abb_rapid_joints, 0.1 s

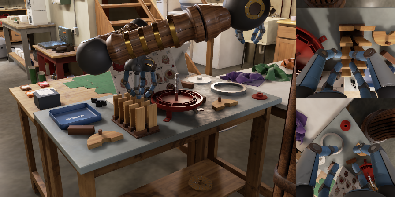R joints 85 105 -88 128 103 -82 -47, 497 -418 327, 0 0 -100, 0 100 0, 70, tips 0 -45 179, 44 0 179, 0 44 179, -44 0 179. L joints 57 73 -93 118 74 -95 11, 589 234 153, 0 0 -100, -64 76 0, 38, tips 0 28 179, 29 0 179, 0 -29 179, -29 0 179. Torso joints 405. Camera -432 1005 605, 73 -58 -35, -63 -78 -1
T_ROB_R: MoveAbsJ [84.5,104.7,-88.1,128.0,102.6,-82.2,-47.2], vmax, fine, tool0;
T_ROB_R: g_MoveTo 69.7;
T_ROB_R: Set_thumb [0.0,-44.9,178.7];
T_ROB_R: Set_index [44.4,0.0,178.6];
T_ROB_R: Set_middle [0.0,44.4,178.6];
T_ROB_R: Set_ring [-44.4,0.0,178.6];
T_ROB_L: MoveAbsJ [56.8,73.2,-92.9,118.0,73.6,-95.1,11.0], vmax, fine, tool0;
T_ROB_L: g_MoveTo 37.6;
T_ROB_L: Set_thumb [0.0,28.5,178.8];
T_ROB_L: Set_index [29.0,0.0,178.9];
T_ROB_L: Set_middle [0.0,-28.8,178.8];
T_ROB_L: Set_ring [-28.7,0.0,178.8];
Set_torso [404.6];

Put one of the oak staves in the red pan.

T_ROB_R: g_MoveTo 69.9;
T_ROB_R: Set_thumb [0.0,-45.2,178.8];
T_ROB_R: Set_index [44.3,0.0,179.3];
T_ROB_R: Set_middle [0.0,44.3,179.3];
T_ROB_R: Set_ring [-44.3,0.0,179.3];
T_ROB_L: MoveAbsJ [56.8,72.9,-93.2,117.6,73.2,-94.9,10.7], vmax, fine, tool0;
T_ROB_L: g_MoveTo 36.6;
T_ROB_L: Set_thumb [0.0,26.9,178.8];
T_ROB_L: Set_index [27.4,0.0,178.9];
T_ROB_L: Set_middle [0.0,-27.2,178.8];
T_ROB_L: Set_ring [-27.1,0.0,178.8];
